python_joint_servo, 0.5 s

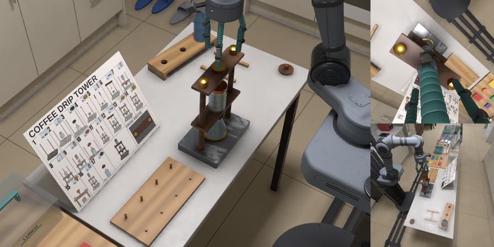R joints 25 -47 7 90 -31 101 89, 483 46 382, -1 0 -100, -99 14 1, 88. Torso joints 771. Base. Camera -72 1065 1369, 37 -56 -74, -83 -55 0
arm.servo_j([0.435, -0.812, 0.116, 1.569, -0.541, 1.761, 1.548])
arm.gripper.move(0.088)
torso.move(0.771)
base.move(0.000, 0.000, 0.000)

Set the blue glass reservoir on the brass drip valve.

arm.servo_j([0.437, -0.813, 0.114, 1.571, -0.541, 1.758, 1.549])
base.move(0.000, -0.060, 0.000)
